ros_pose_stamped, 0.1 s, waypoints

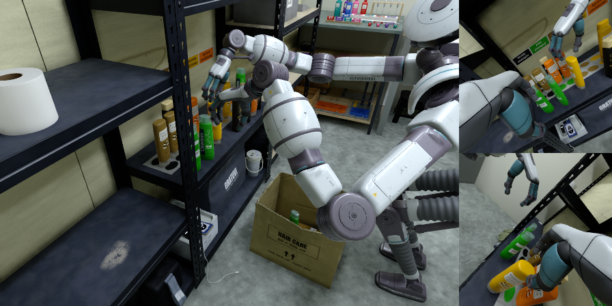R 968 168 832, 20 18 -96, -3 98 17, 55, tips 21 20 153, 30 95 155, 6 96 155. L 782 379 845, 15 0 -99, -99 1 -15, 60, tips 21 -17 153, 30 -98 154, 6 -98 154. Base. Camera 350 1212 1339, 38 -74 -55, -89 -46 0
right_pose: {position: {x: 0.9678, y: 0.1679, z: 0.8321}, orientation: {x: -0.007, y: 0.991, z: 0.089, w: 0.102}}
right_gripper: {position: 0.0554}
right_thumb: {thumb_x: 0.0208, thumb_y: 0.0201, thumb_z: 0.1531}
right_index: {index_x: 0.0303, index_y: 0.0954, index_z: 0.1547}
right_middle: {middle_x: 0.0058, middle_y: 0.0963, middle_z: 0.1547}
left_pose: {position: {x: 0.7816, y: 0.3792, z: 0.8450}, orientation: {x: -0.702, y: 0.708, z: -0.055, w: 0.053}}
left_gripper: {position: 0.0603}
left_thumb: {thumb_x: 0.0211, thumb_y: -0.0175, thumb_z: 0.1530}
left_index: {index_x: 0.0297, index_y: -0.0981, index_z: 0.1545}
left_middle: {middle_x: 0.0059, middle_y: -0.0982, middle_z: 0.1542}
base: {forward: 0.0000, left: 0.0000, turn_left: 0.000}

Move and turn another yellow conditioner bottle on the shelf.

right_pose: {position: {x: 0.9673, y: 0.1681, z: 0.8311}, orientation: {x: -0.004, y: 0.991, z: 0.085, w: 0.106}}
right_gripper: {position: 0.0545}
right_thumb: {thumb_x: 0.0209, thumb_y: 0.0198, thumb_z: 0.1531}
right_index: {index_x: 0.0303, index_y: 0.0950, index_z: 0.1545}
right_middle: {middle_x: 0.0058, middle_y: 0.0957, middle_z: 0.1546}
left_pose: {position: {x: 0.7816, y: 0.3791, z: 0.8461}, orientation: {x: -0.703, y: 0.707, z: -0.056, w: 0.052}}
left_gripper: {position: 0.0604}
left_thumb: {thumb_x: 0.0210, thumb_y: -0.0174, thumb_z: 0.1529}
left_middle: {middle_x: 0.0059, middle_y: -0.0982, middle_z: 0.1540}
base: {forward: 0.0001, left: 0.0001, turn_left: 0.000}
